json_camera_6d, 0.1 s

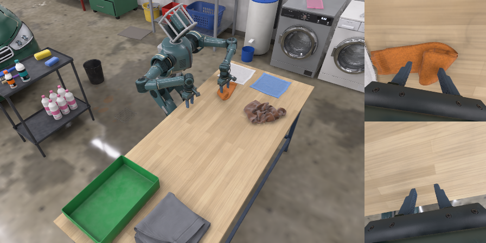R 52 -120 1857, 5 72 69, -59 58 -56, 42. L 333 -255 2107, 13 65 75, -74 57 -37, 62. Base. Camera 1350, -4 -72 -69
{"right": {"position": [0.052, -0.120, 1.857], "rotation": [0.807, 0.380, -0.452, -0.588, 0.583, -0.561], "gripper": 0.042}, "left": {"position": [0.333, -0.255, 2.107], "rotation": [0.665, 0.500, -0.556, -0.735, 0.570, -0.367], "gripper": 0.062}, "base": [0.000, 0.000, 0.000]}

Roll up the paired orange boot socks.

{"right": {"position": [0.052, -0.120, 1.857], "rotation": [0.807, 0.380, -0.452, -0.588, 0.582, -0.561], "gripper": 0.042}, "left": {"position": [0.334, -0.244, 2.118], "rotation": [0.664, 0.499, -0.557, -0.735, 0.570, -0.366], "gripper": 0.062}, "base": [0.000, 0.000, 0.000]}
